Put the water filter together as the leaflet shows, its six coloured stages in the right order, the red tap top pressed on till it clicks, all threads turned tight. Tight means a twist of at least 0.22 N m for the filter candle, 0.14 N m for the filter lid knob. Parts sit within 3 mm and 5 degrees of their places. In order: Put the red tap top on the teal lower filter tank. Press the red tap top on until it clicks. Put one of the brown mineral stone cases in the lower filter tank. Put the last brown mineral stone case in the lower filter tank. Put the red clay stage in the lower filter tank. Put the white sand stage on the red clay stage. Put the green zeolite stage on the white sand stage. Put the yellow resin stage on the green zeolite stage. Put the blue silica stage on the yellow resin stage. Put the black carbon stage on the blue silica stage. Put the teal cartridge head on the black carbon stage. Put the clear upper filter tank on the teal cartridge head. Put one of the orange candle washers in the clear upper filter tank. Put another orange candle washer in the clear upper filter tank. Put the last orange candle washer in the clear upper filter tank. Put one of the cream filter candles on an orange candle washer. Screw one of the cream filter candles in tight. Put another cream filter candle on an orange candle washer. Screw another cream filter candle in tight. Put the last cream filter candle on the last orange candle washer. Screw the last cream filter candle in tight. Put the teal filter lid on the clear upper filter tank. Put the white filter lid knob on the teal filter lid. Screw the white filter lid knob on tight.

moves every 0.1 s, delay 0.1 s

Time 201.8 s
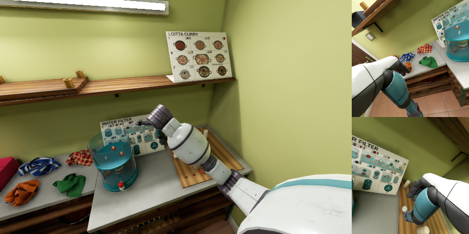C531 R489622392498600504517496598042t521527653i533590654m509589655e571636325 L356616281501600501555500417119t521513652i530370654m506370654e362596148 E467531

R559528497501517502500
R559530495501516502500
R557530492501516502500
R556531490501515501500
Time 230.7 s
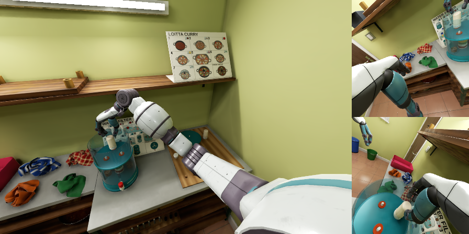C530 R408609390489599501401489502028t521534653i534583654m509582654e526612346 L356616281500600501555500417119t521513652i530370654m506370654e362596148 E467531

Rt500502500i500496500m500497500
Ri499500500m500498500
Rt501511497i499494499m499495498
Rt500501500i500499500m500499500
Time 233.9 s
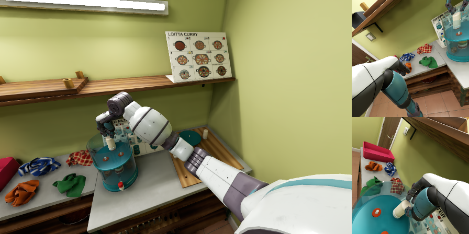C531 R408610389491599505404490528019t522538653i534577654m509578654e530614345 L356616281500600501555500417119t521513652i530370654m506370654e362596148 E467531

R500506503499471501500
R501513501498490501500
R501511499
R501508499499503500500i500501501
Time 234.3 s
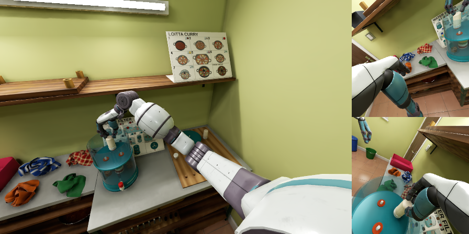C530 R407612390489599502401489503020t522538653i534578654m509578654e530611347 L355616281500600501555500417119t521513652i530370654m506370654e362596148 E467531

R501508498499520499500
R502508497499538499500e505522486
R502508496500548499500e495524482
R500508496500551498500
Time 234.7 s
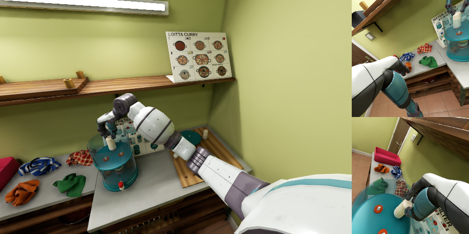C530 R408612389489599506413488548021t522538654i534578655m509580655e530618343 L355616281501600500555500417119t521513652i530370654m506370654e362597148 E467531

R497508497499554498500i499500500m500497500
R495508500499556498500
R495503500500547498500m500497500e457497488
R496494500501525498500e476488500
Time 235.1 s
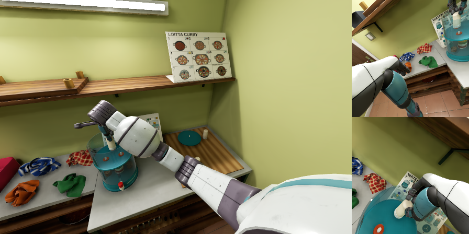C530 R407612389496599510471489595022t520536654i533578655m509579655e514621336 L356616281500600500555500417119t521513652i530370654m506370654e362596148 E467531

R499490501501497499500t502502500e502490509
R502492502500468499500t502503499e530495514
R505499502500450499500m500501500e544497517
R505498503500445501500t500500499m500501500
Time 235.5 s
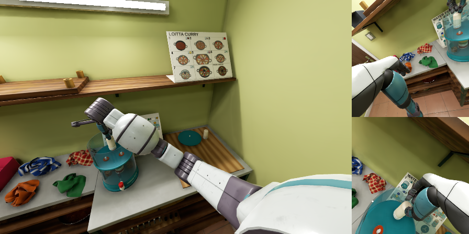C530 R407610389495599509439490578018t522539653i533578655m509577655e523617341 L356616281501600501555500417119t521513652i530370654m506370654e362596148 E467531

R503499503499447502500t500499500
R500500503499449501500
R499500503499452501500
R500506503498468502500
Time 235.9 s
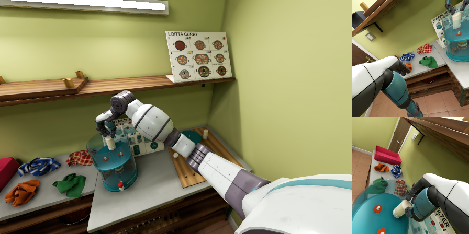C531 R408610389491600504401490514020t522538653i533578655m509578655e531610348 L356616281500600501555500417119t521513652i530370654m506370654e362596148 E467531

R501513501498487502500
R501513499
R501508499499501500500i501500500
R501508498499516499500i501499500
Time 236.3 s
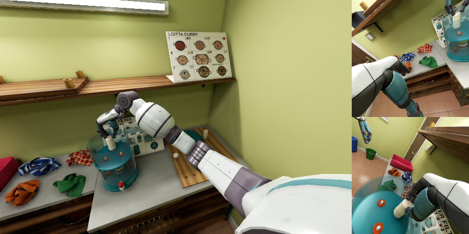C530 R407612390488599502401488503020t522538653i533579655m509579654e531611348 L356616281500600501555500417119t521513652i530370654m506370654e362596148 E467531

R502508497499534498500
R502508496500545498500e499522484
R501508496500550499500t500501500i500499500e484522481
R499508497500552499500t500505499i499497499m500496499
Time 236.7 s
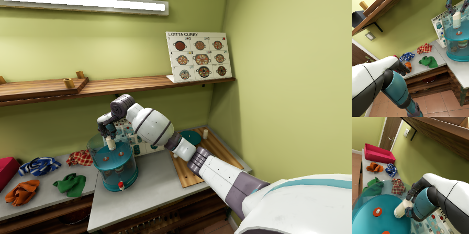C530 R408612389490599507421488560021t522538653i534578655m509581655e529618343 L355616281500600501555500417119t521513652i530370654m506370654e362597149 E467531

R497508499499551498500
R495507500499549498500t500499500i499500500m500497499e458497489
R496507500500535498500m500498500e470492496
R498506501501515498500t501499501
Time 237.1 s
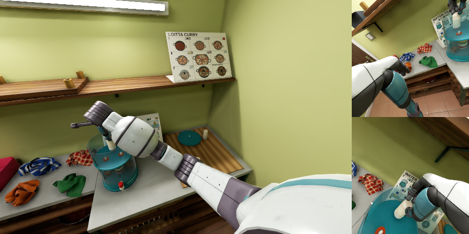C530 R407612389496599511474488596020t520537653i533577654m509579654e515619338 L356616281500600500555500417119t521513652i530370654m506370654e362597149 E467531

Ri500501501
Rt502501501m500498501
Rt503501501
R499501501t503501500e502495504
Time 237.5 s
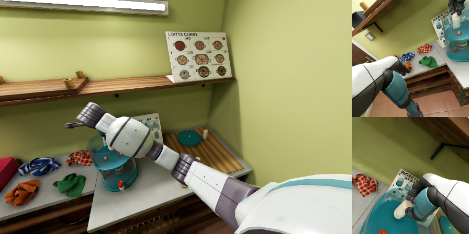C530 R407612389497599512476488596021t520537654i533578655m509578655e514618338 L356616281500600501555500417119t521513652i530370654m506370654e362596148 E467531

R499494501e502490508
R500492502499483500500t503501500e517493511
R502494502499460500500m500500499e538497515
R505498502500448500500t499500500m500501500e547496516
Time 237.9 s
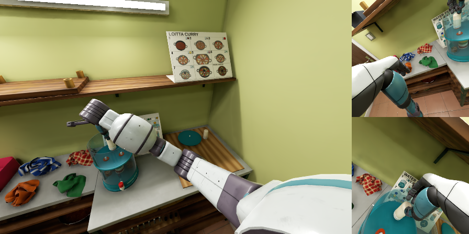C530 R407610388496599510450489586019t523538654i533578655m509577655e522615343 L356616281501600501555500417119t521513652i530370654m506370654e363596148 E467531

R505499503500446501500
R503499503499448502500m500501500
R501501503498451502500
R499502503498456501500
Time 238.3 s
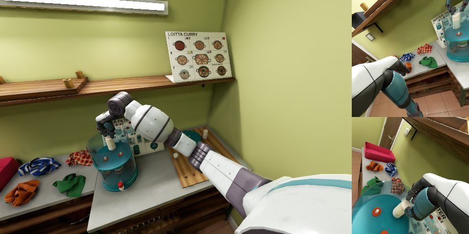C531 R407610389491599505404490526020t522538654i533578655m509578654e533609349 L356616281500600501555500417119t521513652i530370654m506370654e362596148 E467531

R499507503499473501500
R500513501
R501512499
R502507499499503500500i500499499
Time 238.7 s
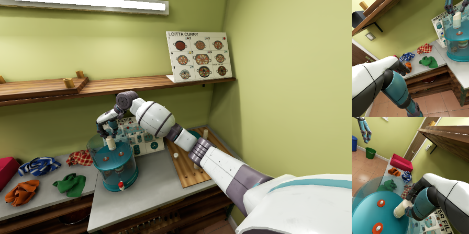C530 R407612390489599502401489503020t521538654i533579655m509578654e533608350 L355616281500600501555500417119t521513652i530370654m506370654e362596148 E467531

R502508498499519499500
R502508497499536499500
R502507496499545499500e497521486
R501507496499549499500
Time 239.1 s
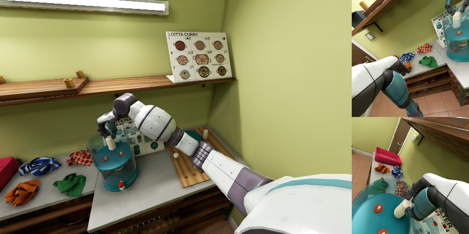C530 R408612389489599505412488546021t521538654i534579654m509580654e534613347 L356616281501600500555500417119t521513652i530370654m506370654e362597148 E467531

R498507497500552498500i500498500m500497501
R496507499500555498500i500497500m500496501
R495504500500550498500m500496500
R496496500500530498500t501501499
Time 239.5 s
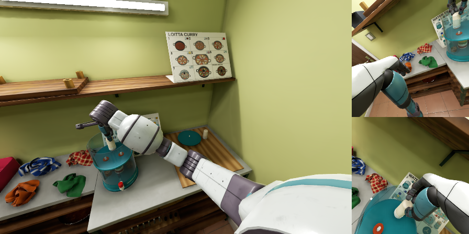C530 R407612389495599510468489594021t520536654i534577654m509579656e518617340 L356616281500600500555500417119t521513652i530370654m506370654e362597149 E467531

R499491501500503499500t502502499
R502491502501473499500t502503499i499500500m500497498
R505496502501452499500t500501500i500501500m500500499e544495517
R505499502500446500500m500501500e546491518
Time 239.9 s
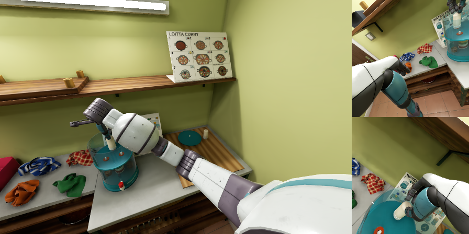C530 R407610389495599510442489580017t522539653i533577654m509576654e524615343 L356616281501600501555500417119t521513652i530370654m506370654e362596148 E467531

R503499503499447501500i500501500e535488516
R501499504499450502500m500501500
R500501503498452501500m500501500
R500503503498464501500
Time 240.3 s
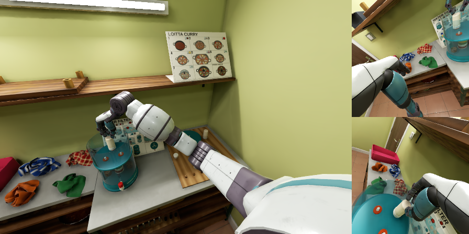C531 R408610389491600504402490518019t521538653i534578654m509577654e534608350 L356616281500600501555500417119t521513652i530370654m506370654e362596148 E467531

R500510502499483502500
R501514500499495501500
R501508499
R501508499499511499500m500500501
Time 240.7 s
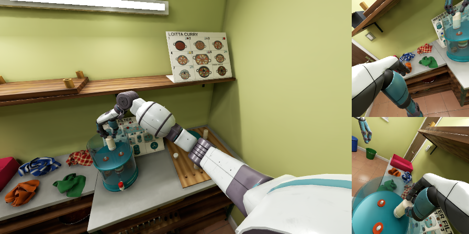C530 R407612390488599502401488502019t521538653i533578654m509578654e533608350 L355616281500600501555500417119t521513652i530370654m506370654e362596148 E467531

R502508498499529499500
R503508497499542499500
R501508496499548499500e490521484
R499508496500550498500
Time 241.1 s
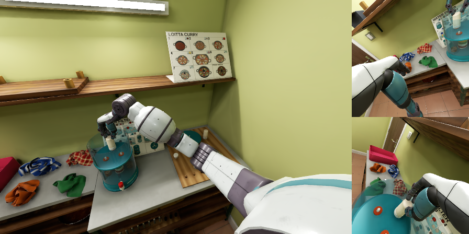C530 R408612389489599506417488554020t521538653i534578654m509580654e533615346 L355616281501600501555500417119t521513652i530370654m506370654e362597148 E467531

R497508498500553498500
R495508500499556498500m501497500
R496502501499541498500i500500501m501498501
R497493500500517498500
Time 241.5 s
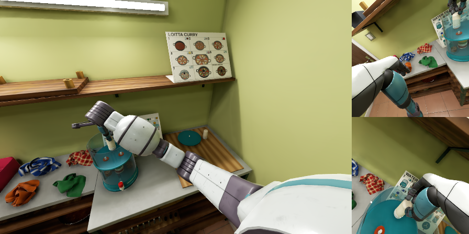C530 R407612389496599510473489596021t520537653i534578655m509579655e516617339 L356616281500600500555500417119t521513652i530370654m506370654e362597149 E467531

R500491501501487499500
R502493502501461499500t502501500e537495516
R505498502500448500500t501500500m499501499
R505499503499446501500
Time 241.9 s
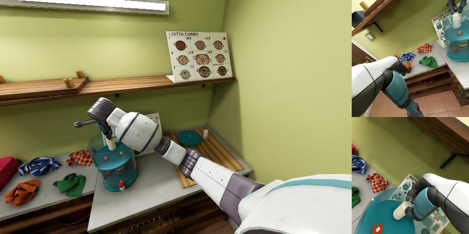C530 R407610388494599509434489574019t522538653i534578655m509577655e526615344 L356616281501600501555500417119t521513652i530370654m506370654e362596148 E467531

R503499503499448501500
R500500503499451501500i500500499
R499501503499456502500
R500507503499473502500
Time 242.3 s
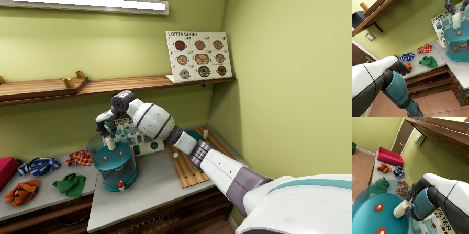C531 R408610389490599503401490511019t522538653i534577654m509578654e533608350 L356616281500600501555500417119t521513652i530370654m506370654e362596148 E467531

R501513502
R501511500499499500500
R502507499499503499500
R502508498499519499500i500500501
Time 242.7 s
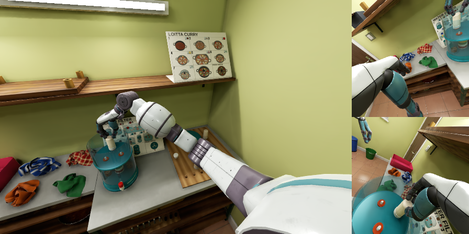C530 R407612390488599502401488504020t522538653i534578654m508579654e533608350 L356616281500600501555500417119t521513652i530370654m506370654e362596148 E467531

R502508497499537499500m501499501
R502508497499546499500m501498501
R500508497499549499500e483520483
R498509497499551498500m500496500
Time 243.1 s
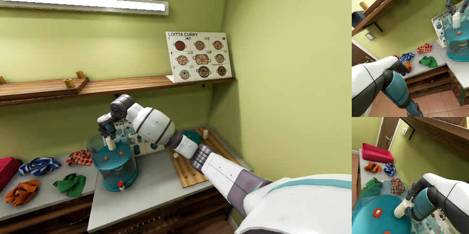C530 R408612389490599507422488561021t522538653i534578655m509580655e532615345 L355616281500600501555500417119t521513652i530370654m506370654e362597149 E467531

R496509499500551498500
R495508500500549498500i499500500e456499489
R497507500500532498500m500497500e471493496
R498506500500513498500t500501500e488495499
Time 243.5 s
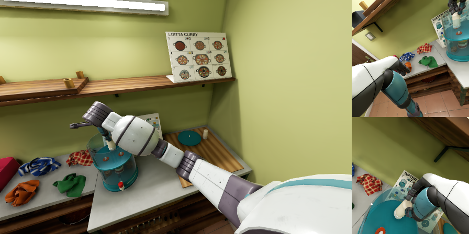C530 R407612389496599511475488596021t520537653i533578655m509578655e517616341 L356616281501600500555500417119t521513652i530370654m506370654e362597149 E467531

Rt501502500
Rt502502500
hold
hold
